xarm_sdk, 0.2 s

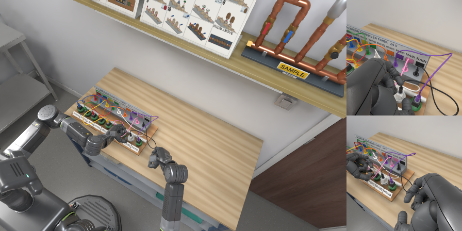R 434 -302 1133, -24 53 -81, 95 28 -10, 7, tips 17 31 106, 18 63 108, 7 43 75, -10 40 66, -22 39 60. L 513 -104 1046, 43 -52 -74, -75 -66 2, 14, tips 17 -27 106, 17 -68 108, 6 -44 74, -10 -40 66, -22 -39 60. Base. Camera 132 -484 2035, 53 19 -83, 48 -87 10
right.set_servo_cartesian([433.7, -302.3, 1133.5, -173.3, -34.9, 102.7])
right.set_gripper_position(63)
right.move_thumb(17.4, 31.1, 106.3)
right.move_index(18.0, 63.1, 107.8)
right.move_middle(6.5, 43.2, 74.7)
right.move_ring(-10.2, 40.4, 66.3)
right.move_little(-21.7, 39.4, 60.1)
left.set_servo_cartesian([513.4, -104.4, 1046.3, 178.1, -42.5, -47.5])
left.set_gripper_position(124)
left.move_thumb(17.1, -26.8, 106.5)
left.move_index(17.1, -68.0, 107.9)
left.move_middle(5.8, -43.6, 74.2)
left.move_ring(-10.2, -40.3, 65.7)
left.move_little(-21.6, -39.4, 59.6)
base.move(0.0, 0.0, 0.0)

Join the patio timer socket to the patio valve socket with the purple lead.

right.set_servo_cartesian([433.7, -302.1, 1132.9, -173.3, -34.9, 102.7])
right.set_gripper_position(61)
right.move_thumb(17.4, 30.9, 106.4)
right.move_index(17.9, 63.3, 107.9)
right.move_middle(6.5, 43.2, 74.9)
right.move_ring(-10.3, 40.4, 66.4)
right.move_little(-21.5, 39.4, 60.1)
left.set_servo_cartesian([499.2, -100.8, 1071.1, 176.2, -41.8, -56.2])
left.set_gripper_position(121)
left.move_thumb(17.4, -26.8, 105.9)
left.move_index(16.7, -67.9, 107.9)
left.move_middle(5.7, -43.6, 74.4)
left.move_ring(-10.3, -40.3, 65.8)
left.move_little(-21.4, -39.5, 59.8)
base.move(-0.1, 0.0, 0.0)
